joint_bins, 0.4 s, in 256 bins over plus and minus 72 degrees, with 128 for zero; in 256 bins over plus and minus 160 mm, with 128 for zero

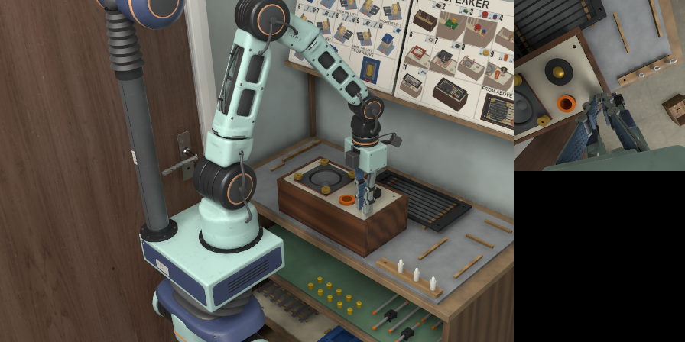R joints -1 17 -17 126 8 38 -12, 392 -90 155, 0 0 -100, -17 -98 0, 12. Torso joints 379. Base. Camera -675 -999 1090, 54 67 -51, 75 -65 -7

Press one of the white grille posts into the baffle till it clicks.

128 127 128 128 128 129 128 0 127 128 128 128
